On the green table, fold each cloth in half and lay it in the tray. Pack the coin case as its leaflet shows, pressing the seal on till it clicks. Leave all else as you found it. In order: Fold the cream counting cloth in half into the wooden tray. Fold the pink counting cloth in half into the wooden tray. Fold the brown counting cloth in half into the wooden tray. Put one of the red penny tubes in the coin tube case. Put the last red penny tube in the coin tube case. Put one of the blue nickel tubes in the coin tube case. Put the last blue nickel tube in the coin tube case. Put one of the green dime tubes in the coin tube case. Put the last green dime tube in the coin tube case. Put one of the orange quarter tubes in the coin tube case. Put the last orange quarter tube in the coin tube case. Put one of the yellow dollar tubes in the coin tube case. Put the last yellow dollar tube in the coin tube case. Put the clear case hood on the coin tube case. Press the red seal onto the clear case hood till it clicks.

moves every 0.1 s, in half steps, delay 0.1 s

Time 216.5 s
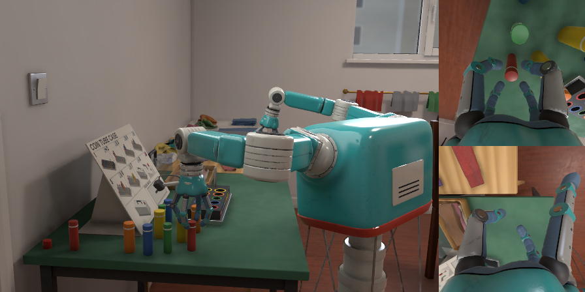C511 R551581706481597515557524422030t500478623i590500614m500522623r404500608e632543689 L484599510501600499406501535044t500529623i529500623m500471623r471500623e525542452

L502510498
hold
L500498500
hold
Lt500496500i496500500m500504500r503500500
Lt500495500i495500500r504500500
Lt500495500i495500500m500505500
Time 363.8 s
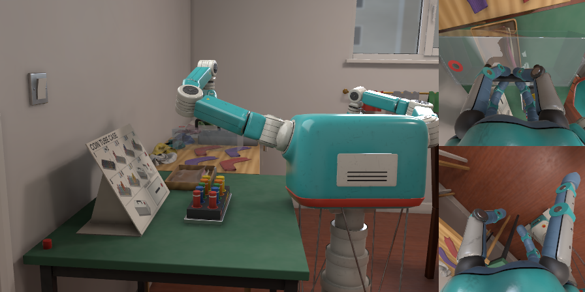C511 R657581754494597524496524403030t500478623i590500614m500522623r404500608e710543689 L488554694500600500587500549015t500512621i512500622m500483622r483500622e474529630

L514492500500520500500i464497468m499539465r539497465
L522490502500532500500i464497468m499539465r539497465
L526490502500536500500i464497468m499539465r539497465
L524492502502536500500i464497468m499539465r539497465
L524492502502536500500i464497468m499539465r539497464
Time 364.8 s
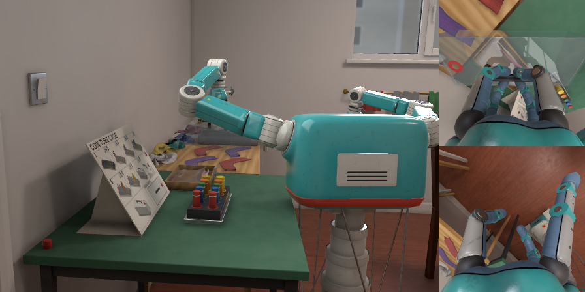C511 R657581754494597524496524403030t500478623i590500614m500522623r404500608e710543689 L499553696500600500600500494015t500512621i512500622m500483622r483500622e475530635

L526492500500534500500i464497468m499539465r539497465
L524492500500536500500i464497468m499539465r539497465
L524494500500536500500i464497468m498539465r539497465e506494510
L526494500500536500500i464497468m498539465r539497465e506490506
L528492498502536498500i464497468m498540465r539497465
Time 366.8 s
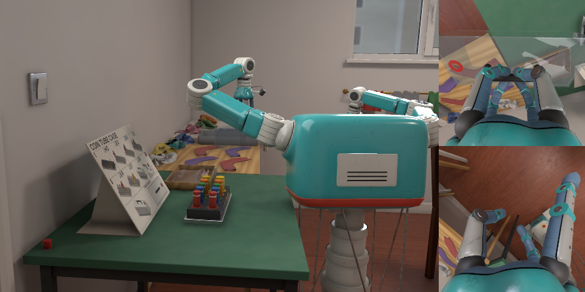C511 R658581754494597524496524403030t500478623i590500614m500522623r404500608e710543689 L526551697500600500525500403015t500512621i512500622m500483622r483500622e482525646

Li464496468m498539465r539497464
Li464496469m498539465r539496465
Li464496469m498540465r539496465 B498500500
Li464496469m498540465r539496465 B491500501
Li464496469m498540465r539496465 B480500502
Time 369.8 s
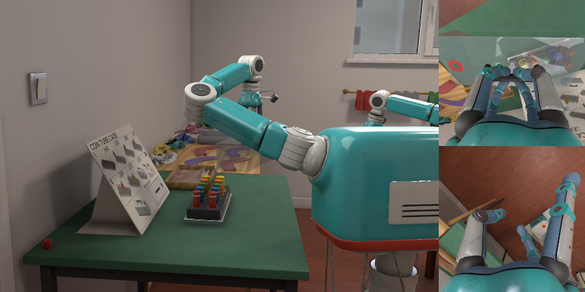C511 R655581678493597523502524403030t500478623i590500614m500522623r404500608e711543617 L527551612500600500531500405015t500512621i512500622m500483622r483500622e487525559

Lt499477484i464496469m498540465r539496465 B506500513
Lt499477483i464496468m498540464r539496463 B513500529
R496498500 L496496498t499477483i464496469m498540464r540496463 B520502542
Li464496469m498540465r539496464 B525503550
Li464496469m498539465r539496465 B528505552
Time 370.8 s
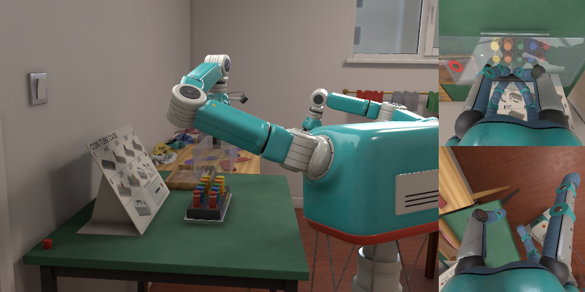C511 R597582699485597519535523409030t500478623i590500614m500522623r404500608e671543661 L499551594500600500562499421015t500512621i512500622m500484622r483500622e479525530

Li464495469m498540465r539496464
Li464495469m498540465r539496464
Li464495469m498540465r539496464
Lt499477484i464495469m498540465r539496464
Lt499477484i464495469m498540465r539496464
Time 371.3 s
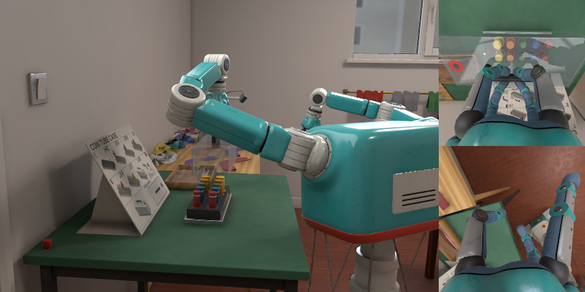C511 R596581701485597520535524409030t500478623i590500614m500522623r404500608e670543663 L498551596500600500562500421015t500512621i512500622m500484622r483500622e478525533

L502496500t499477484i464495469m498540465r539496464
Li464495469m498540465r539496464
Li464495469m498540465r539496464
Li464495469m498540465r539496464
Li464495469m498540465r539496464
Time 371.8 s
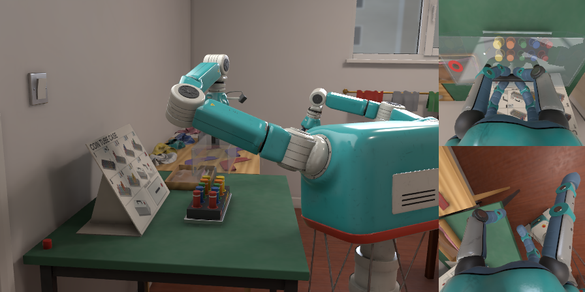C511 R596581701485597519535524409030t500478623i590500614m500522623r404500608e670543663 L498551597500600500562500421015t500512621i512500622m500484622r483500622e478525533

Li464495469m498540465r539496464 B500500500
Li464495469m498540465r539496464
Li464495469m498540465r539496464
Li464495469m498540464r539496463
Lt499477484i464495469m498540464r539496464
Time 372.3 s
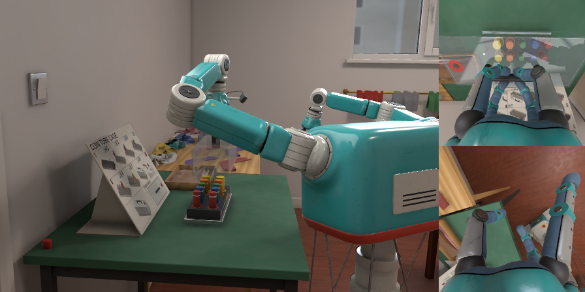C511 R596581701485597520535524409030t500478623i590500614m500522623r404500608e670543663 L498551596500600500562500421015t500512621i512500622m500484622r483500622e478525533

L500496494t499477484i464495469m498540465r539496464
L492500486t499477484i464495469m498539465r539496464
L484506480t499477484i464495469m498540464r539496464
L480514476t499477484i464495469m498540464r539496464
L482522476502502500500i464495469m498540464r539496464
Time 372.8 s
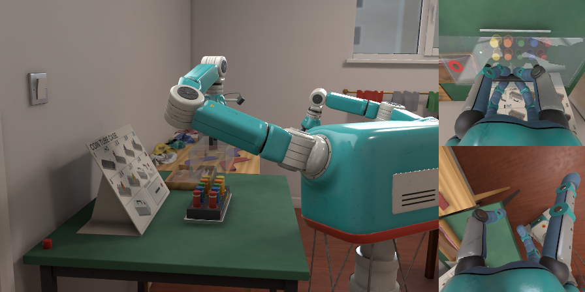C511 R596581701485597519535524409030t500478623i590500614m500522623r404500608e670543663 L495553594500600500562500421015t500512621i512500622m500484622r483500622e478525530

L490528484t499477484i464495469m498540464r539496464
L496534494500500500500t499477484i464495469m498540464r539496464
L500540498t499477484i464495469m498540464r539496464
L502542498t499477484i464495469m498540464r539496464
L502542498t499477484i464495469m498540464r539496464
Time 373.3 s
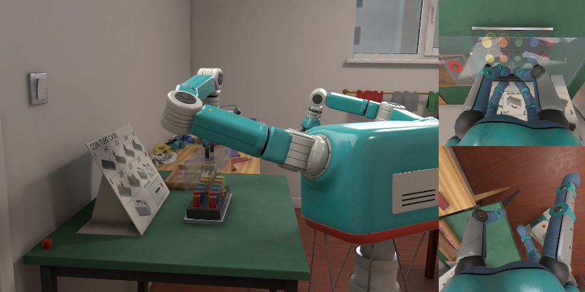C511 R596581702485597519535524409030t500478623i590500614m500522623r404500608e670543663 L493564592500600500561500421015t500512621i512500622m500484622r483500622e476529524

L502538498t499477484i464495469m498540464r539496464
L502530498t499477484i464495469m498540464r539496464
L502518498t499477484i464495469m498540464r539496464
L500506498t499477484i464495469m498540464r539496464
Lt499477484i464495469m498540464r539496464
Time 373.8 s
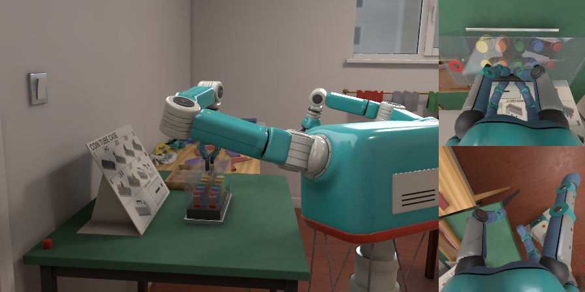C511 R596581701485597520535524409030t500478623i590500614m500522623r404500608e670543663 L493573592500600500561500421015t500512621i512500622m500484622r483500622e475531523

Lt499477484i464495469m498540464r539496464
Lt499477484i464495469m498540464r539496464
Lt499477484i464495469m498540464r539496464
Lt499477484i464495469m498540464r539496464
Lt499477484i465495469m498540464r539496464
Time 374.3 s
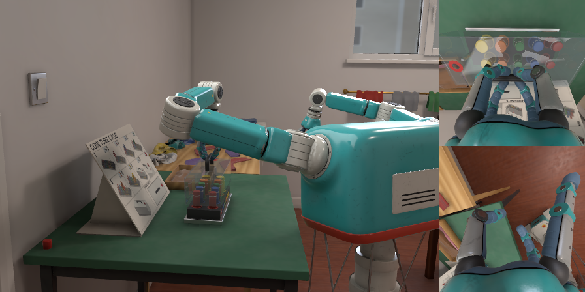C511 R596581701485597520535524409030t500478623i590500614m500522623r404500608e670543663 L493573592500600500561500421015t500512621i512500622m500484622r483500622e475532523

Lt499477484i465495469m498540464r539496464
Lt499477484i465495469m498540464r539496464
L502496498t499477484i464495469m498540464r539496464
L504498498t499477484i465495469m498540464r539496464
L504500498i465495469m498540464r539495464
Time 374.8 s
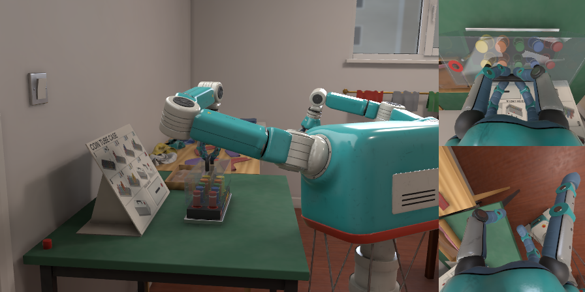C511 R596581701485597520535524409030t500478623i590500614m500522623r404500608e670543663 L493573592500600500561500421015t500512621i512500622m500484622r483500622e475532523

L504502498i465495469m498540464r539495464
L502504498i465495469m498540464r539495464
L502504498i465495469m498540464r539495464
L500504498i465495469m498540464r539495464
L500504498i465495469m498540464r539495464
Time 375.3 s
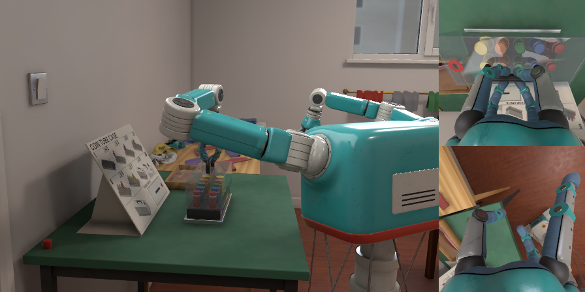C511 R596581701485597519535524409030t500478623i590500614m500522623r404500608e670543663 L494575592500600500561500421015t500512621i512500622m500484622r483500622e475532523

L502504498i465495469m498540464r539495464
L502506498i465495469m498540464r539495463
L502506498i465495469m498540464r539495464
L500506498i465495469m498540464r539495464
L500506498i465495469m498540464r539495464
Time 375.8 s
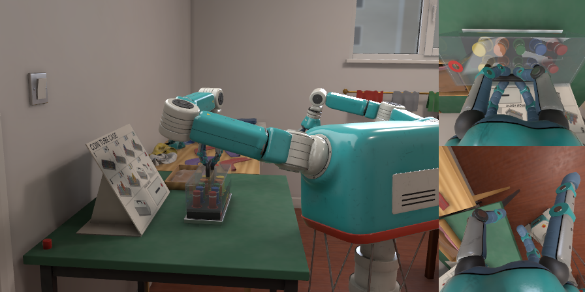C511 R596581701485597520535524409030t500478623i590500614m500522623r404500608e670543663 L494578592500600500561500421015t500512621i512500622m500484622r483500622e475533522

L502506498i465495469m498540464r539495464
L502506498i465495469m498540464r539495464
L502506498i465495469m498540464r539495464
L502506498i465495469m498540464r539495464
L502506498i465495469m498540464r539495464
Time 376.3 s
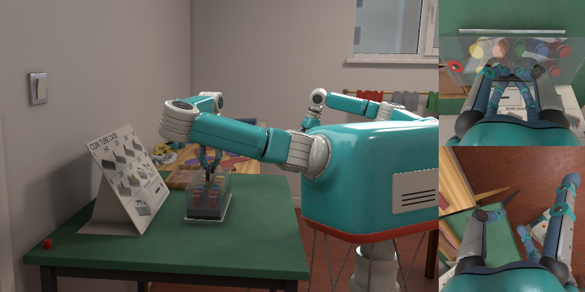C511 R596581701485597520535524409030t500478623i590500614m500522623r404500608e670543663 L494581592500600500561500421015t500512621i512500622m500484622r483500622e475534522

L500506498i465495469m498540464r539495464
L500506500i465495469m498540464r539495464
L502506498i465495469m498540464r539495464
L502506498i465495469m498540464r539495464e502494500
L500506498i465495469m498539464r539495465
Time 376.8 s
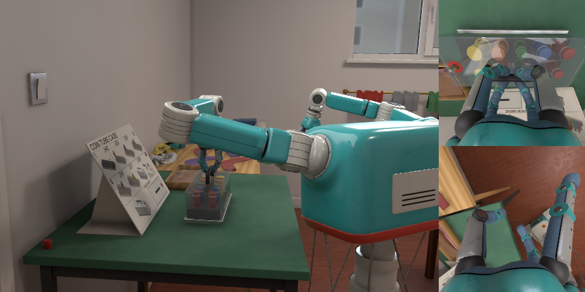C511 R596581701485597520535524409030t500478623i590500614m500522623r404500608e670543663 L494584592500600500561500421015t500512621i512500622m500484622r483500622e475535522

L500494498i465495470m498539465r538495466e498506500
Li465495470m498539465r538495466
Lt499477484i464495469m498539465r539495465
Lt499477484i464495469m498539465r539495464
Lt499477484i464495469m498539465r539495465
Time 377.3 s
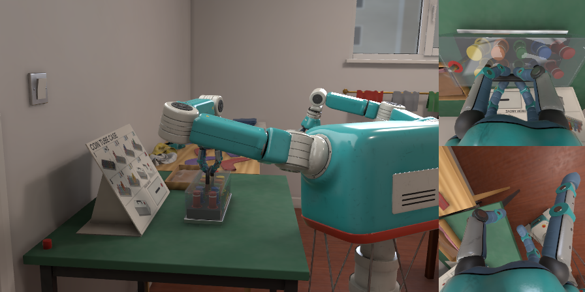C511 R596581701485597520535524409030t500478623i590500614m500522623r404500608e670543663 L493584592500600500561500421015t500512622i512500622m500484622r483500622e474535522

Lt499477484i464495469m498539465r538495466
Lt499477484i464495469m498539465r538495466
Lt499477484i464495469m498539465r539495465
Lt499477484i464495469m498539465r539495465
Li464495469m498539465r539495465
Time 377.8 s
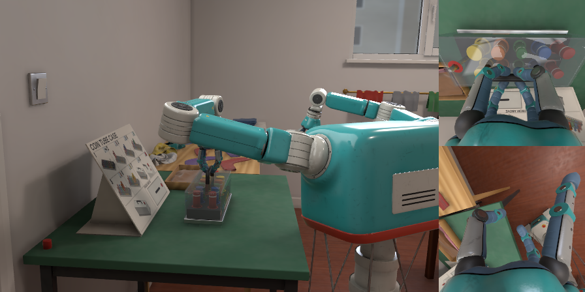C511 R596581701485597519535524409030t500478623i590500614m500522623r404500608e670543663 L493584592500600500561500421015t500512622i512500622m500484622r483500622e474535522

Li464495469m498539465r538495466
L502498498t500484490i474498482m499529480r529498480
Lt500496498i493499497m500508497r508499497
Lt500501500i501500500m500499500r499500500
Lt500502500i502500500m500498500r498500500
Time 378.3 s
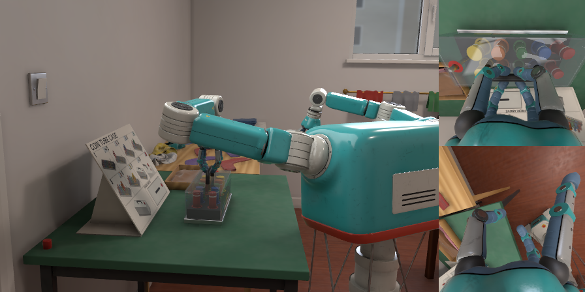C511 R596581701485597520535524409030t500478623i590500614m500522623r404500608e670543663 L494584592500600500561500421017t500513622i513500623m500482623r482500622e474535522

Lt500503499i503500499m500498499r498500499
Lt500506500i506500500m500496500r496500500
Lt500512500i513500500m500491500r490500500
Lt500512501i514500500m500489501r489500501
Lt500507501i508500501m500495501r495500501
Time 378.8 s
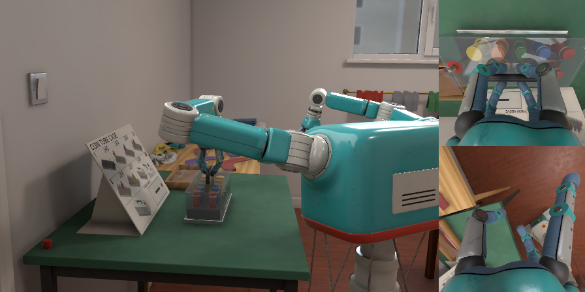C511 R596581701485597519535524409030t500478623i590500614m500522623r404500608e670543663 L494584592500600500561500421034t500523622i522500623m500476622r475500622e474535522

Lt500502501i502500501m500499501r500500501
Lm500502500
Li499500500
hold
hold
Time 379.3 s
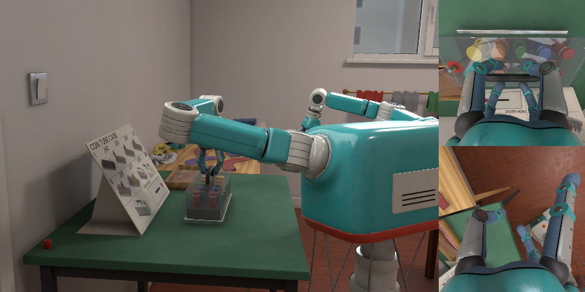C511 R596581701485597520535524409030t500478623i590500614m500522623r404500608e670543663 L494584592500600500561500421041t500527623i527500623m500473623r473500623e474535522

L500472498t500499500i498500500m500502500r502500500
L498446496t500495499i492500498m500507498r508500498
L494442488500492500500t500498500i498500500m500502500r502500500
L486454472500482500500t500495499i493500498m500507498r507500498
L468466442500474500500t500501501i502500501m500498501r498500501
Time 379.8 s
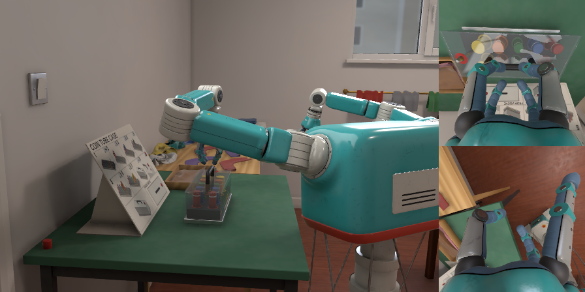C511 R596581702485597519535524409030t500478623i590500614m500522623r404500608e670543663 L493575590500600500564500423034t500524623i523500623m500477622r477500623e475533521

L453474414500472500500
L449484402500470500500
L449490402500470500500t500501500
L451496406500470502500i501500500r499500500
L455500410500470504500
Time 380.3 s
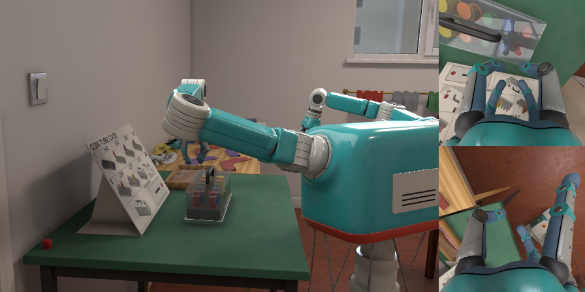C511 R596581701485597519535524409030t500478623i590500614m500522623r404500608e670543663 L480570567500600500583500444036t500525623i524500623m500476623r476500623e481528498

L457502412500470502500e547490426
L457504412500470502500
L455506410500472502500
L455508410500472504500
L455508414500470504500
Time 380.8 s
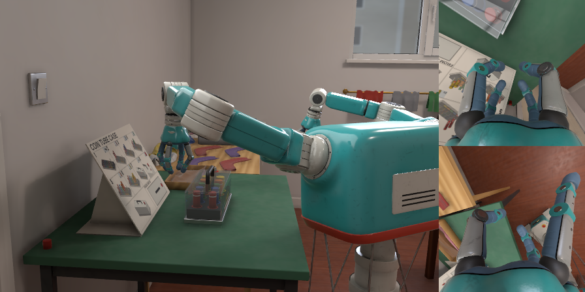C511 R596581701485597519535524409030t500478623i590500614m500522623r404500608e670544663 L468572543498600501595502468036t500525623i525500623m500475623r475500623e495525478

L455508418500470502500
L455510422500470502500e532500472
L453510424500470504500
L447512428500470506500
L443514432502470506500
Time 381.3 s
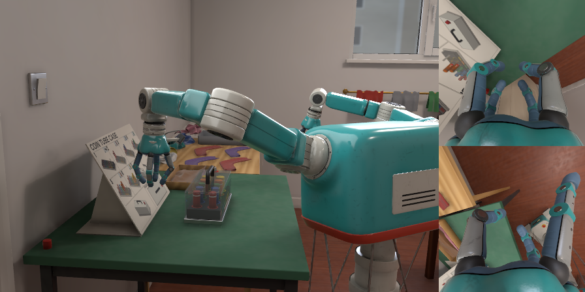C511 R596581701485597520535524409030t500478623i590500614m500522623r404500608e670544663 L455575521495600500600505496036t500525623i525500623m500475623r475500623e505523468

L439520434502470506500
L433522433502470508500
L427526439502470508500e488510504
L426528445502470508500
L424530457502470508500
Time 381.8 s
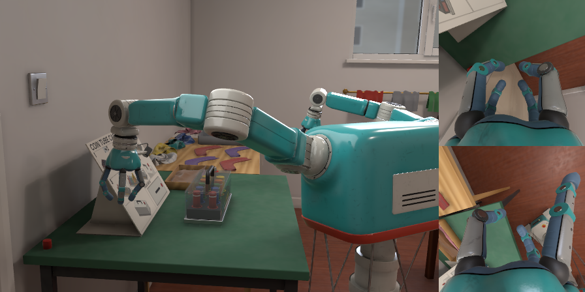C511 R596581701485597520535524409030t500478623i590500614m500522623r404500608e670544663 L437582504489599500596511524036t500525623i525500623m500475623r475500623e506523467

L426530467502468508500
L430530483504468508500
L430530495504470508500
L428532505504470510500
L426532513506470510500
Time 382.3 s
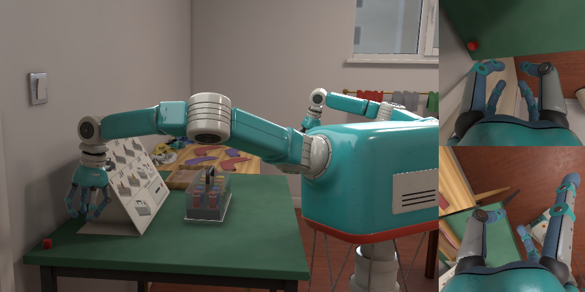C511 R596581701485597520535524409030t500478623i590500614m500522623r404500608e670544663 L419590498483599499586515549036t500525623i525500623m500475623r475500623e496526476

L424534515506470508500
L424536519506472508500
L426538527504476508500
L432536535504480506500
L448532536502484502500
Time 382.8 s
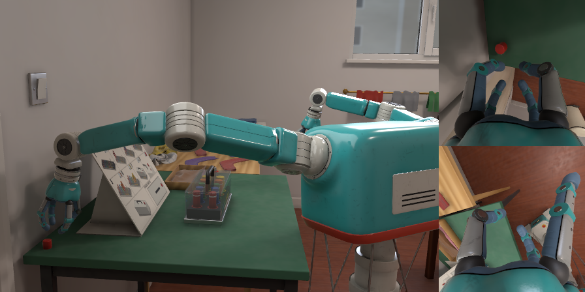C511 R596581701485597520535524409030t500478623i590500614m500522623r404500608e670544663 L397601504476597498567518572036t500525623i525500623m500475623r475500623e481534493

L464524534502490502500
L482512520
L494500506
hold
hold
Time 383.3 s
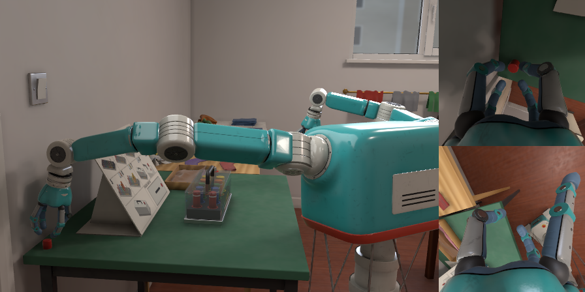C511 R596581701485597520535524409030t500478623i590500614m500522623r404500608e670544663 L390605510475597498563518576036t500525623i525500623m500475623r475500623e475543507

hold
hold
hold
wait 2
L500498498
L498502496
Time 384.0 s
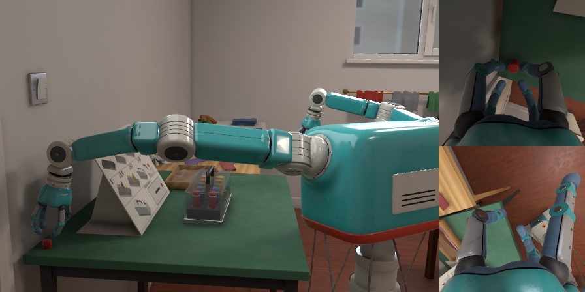C511 R596581701485597520535524409030t500478623i590500614m500522623r404500608e670544663 L390605510475597498563518576036t500525623i525500623m500475623r475500623e475543507

L496506496
L496506496500498500500
L496506496
L496508496
L498510498
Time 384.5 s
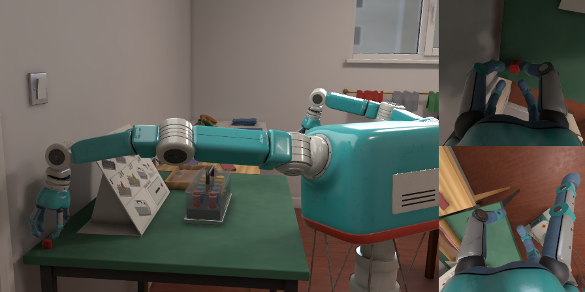C511 R596581701485597520535524409030t500478623i590500614m500522623r404500608e670544663 L389607510475597498562518576036t500525623i525500623m500475623r475500623e474546509

L500510498
L500508498
L500508498
L502508500
L502508500
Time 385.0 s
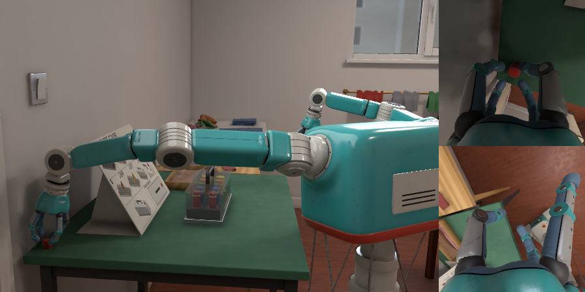C511 R596581701485597520535524409030t500478623i590500614m500522623r404500608e670544663 L388610509475597498562518576036t500525623i525500623m500475623r475500623e473548510

L500508498
L500510498
L500510498
L502506498
hold
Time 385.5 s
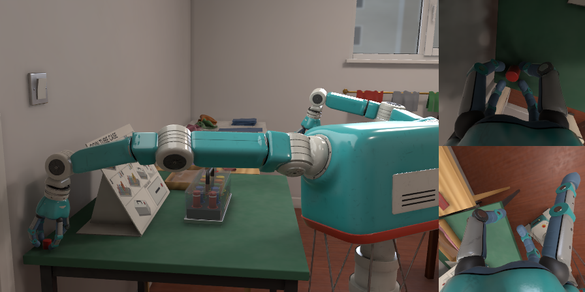C511 R596581701485597520535524409030t500478623i590500614m500522623r404500608e670544663 L388613509475597498562518576036t500525623i525500623m500475623r475500623e473550511

hold
L500498498
hold
L500498500500500498500
hold
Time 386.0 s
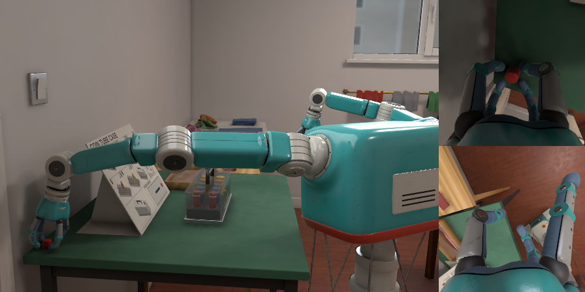C511 R596581701485597520535524409030t500478623i590500614m500522623r404500608e670544663 L388614509475597498562518576036t500525623i525500623m500475623r475500623e473550511

hold
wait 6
Lt500495500i495500500m500505500r505500500
hold
Lt500495500i495500500m500505500r505500500
Lt500495500i494500500m500505500r505500500
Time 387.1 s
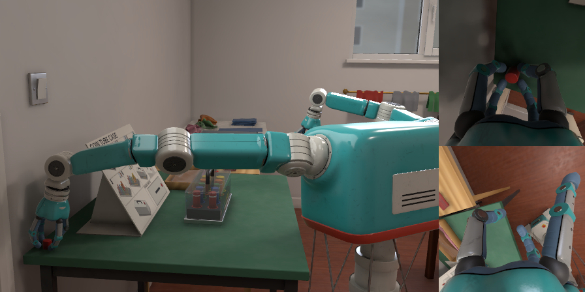C511 R596581701485597520535524409030t500478623i590500614m500522623r404500608e670544663 L388614510476597498562517576028t500521623i521500623m500479623r479500623e473552512

Lt500495500i495500500m500505500r505500500
Lt500495500i494500500m500505500r505500500
Lt500495500i494500500m500506500r506500500
Lt500498500i494500500m500506500r506500500
Lt500495497i493500496m500507496r507500496
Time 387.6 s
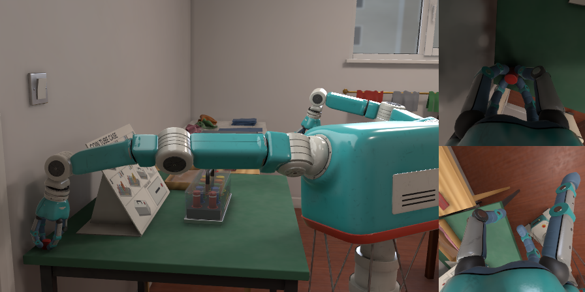C511 R596581701485597520535524409030t500478623i590500614m500522623r404500608e670544663 L388614510476597498562517576018t500515624i516500624m500484624r484500624e473552512

Lt500490494i485500491m500514491r514500491
Lt500486492i479500487m500520487r520500487
Li481500489m500519489
Li481500489m500518490r519500489
hold
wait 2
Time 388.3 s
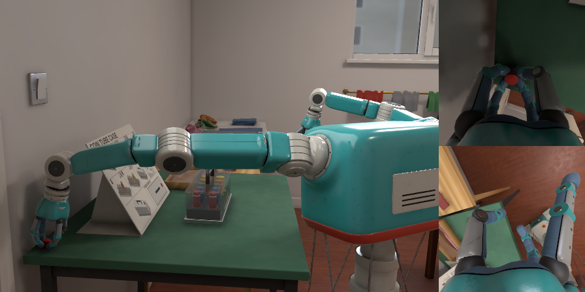C511 R596581701485597520535524409030t500478623i590500614m500522623r404500608e670544663 L388614510476597498562517576015t500514623i514500623m500486622r485500623e473552512

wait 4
L502474498
L504450496
L520440480
L538444466
L554446460
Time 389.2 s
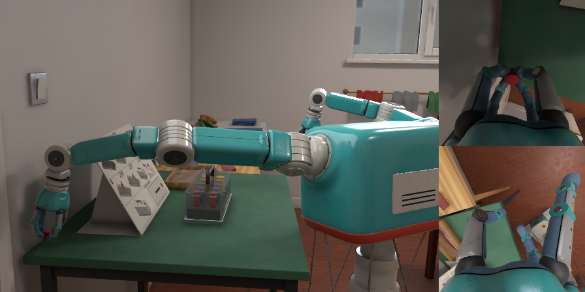C511 R596581702485597519535524409030t500478623i590500614m500522623r404500608e670544663 L390606508476597497562517576015t500514623i514500623m500486622r485500623e475544507

L572446463
L586448471
L594450477e575468399
L596456483
L592462487
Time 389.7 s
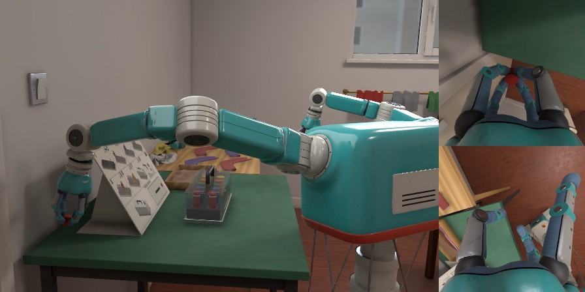C511 R596581701485597519535524409030t500478623i590500614m500522623r404500608e670543663 L410592499475597497562518577015t500514623i514500623m500486622r485500623e491529480

L588464497
L588464515
L588468531
L588468549e542490476
L587470563e530494484
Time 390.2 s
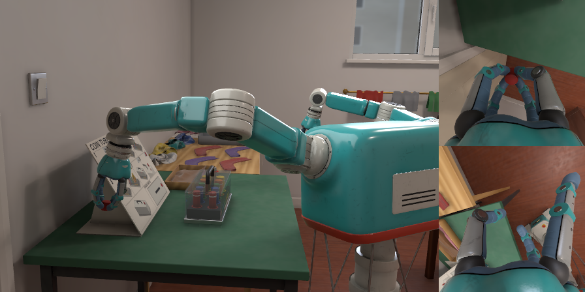C511 R596581701485597519535524409030t500478623i590500614m500522623r404500608e670543663 L431584500475597498562518577015t500514623i514500623m500486622r485500623e508523466

L583474573e516492494
L575476577e500492504
L561480580
L551482584
L543484586
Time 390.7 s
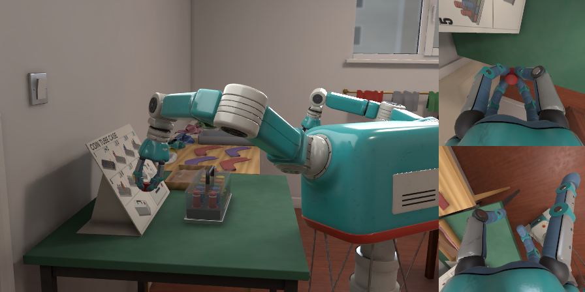C511 R596581701485597520535524409030t500478623i590500614m500522623r404500608e670543663 L454577521475597497562518576015t500514623i514500623m500486622r485500623e511521465

L539484588
L537486590
L537486594
L537486596
L537488596
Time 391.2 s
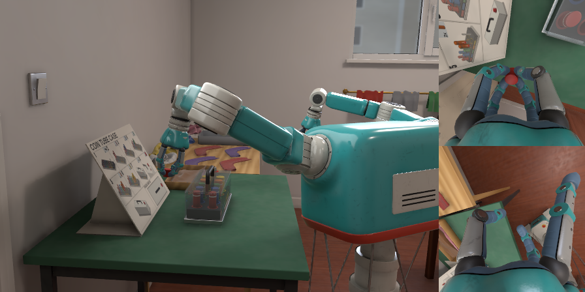C511 R596581701485597520535524409030t500478623i590500614m500522623r404500608e670543663 L465573546475597498562518576015t500514623i514500623m500486622r485500623e497522477

L537492596500500498500
L537494596i481501489m500517491r518501490
L537496596
L537496594e457532608
L539498594e471522610
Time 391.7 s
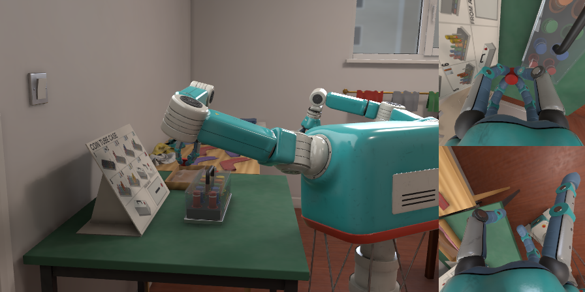C511 R596581701485597520535524409030t500478623i590500614m500522623r404500608e670543663 L475571572476597497562517577015t500514623i514500623m500486622r485500623e479530503

L539500596i481501489r518501490e481520614
L539502596i481501489r518501490
L539504592i481501489r518501490e503506606
L541504590i481501489r518501490e515484596
L543506588i481501489r518501490e521486592
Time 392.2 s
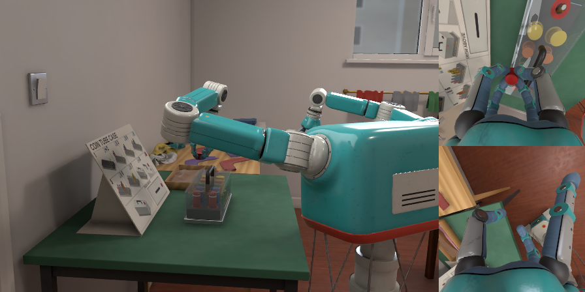C511 R596581702485597520535524409030t500478623i590500614m500522623r404500608e670543663 L485572598476597497562518577015t500514623i514500623m500486622r485500623e475535533

L545512584i481501489r518501490e523496586
L545518572i481501488r518501490e525494574
L540520554i481501488r518501490e522496558
L530518534i481501489r518501490
L514508514i481501489r519501490
